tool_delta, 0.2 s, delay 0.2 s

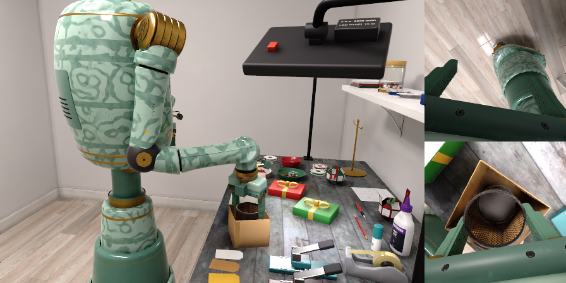R 120 452 924, 10 99 13, 78 0 -62, 79. L -206 380 1423, 0 100 0, 56 0 -83, 110. Camera 1307, 0 24 97, 100 -1 0

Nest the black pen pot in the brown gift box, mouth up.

R499499506500500500494 L500500500
